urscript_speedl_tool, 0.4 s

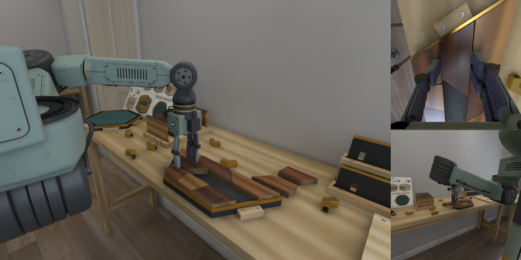R -26 320 559, 1 100 -1, 71 0 71, 49. Camera 377, 1 38 93, 100 -2 0

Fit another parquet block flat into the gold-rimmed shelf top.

speedl(in_tool([0.000, 0.000, 0.000, 0.00, 0.00, 0.00]), a=5)
rq_move(128)
